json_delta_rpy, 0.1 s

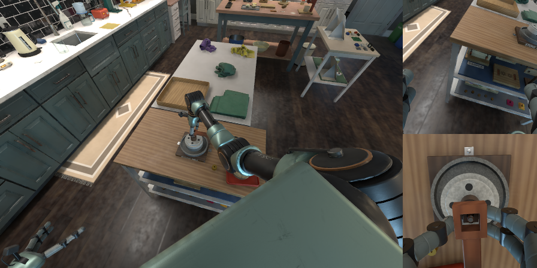R 612 -272 161, 5 4 -100, 73 -68 1, 31, tips 0 -24 145, 12 24 146, -12 24 147. L 431 367 179, 65 -57 -50, -56 -81 18, 126, tips 0 75 145, 12 -74 147, -12 -74 147. Base. Head -30 52. Camera 119 -36 841, 53 -31 -79, -50 -87 0

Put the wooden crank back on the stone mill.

{"right": {"position": {"x": -0.1, "y": 0.6, "z": -2.3}, "rotation": {"roll": -0.1, "pitch": -0.1, "yaw": 0.1}, "grip": 0.13}}
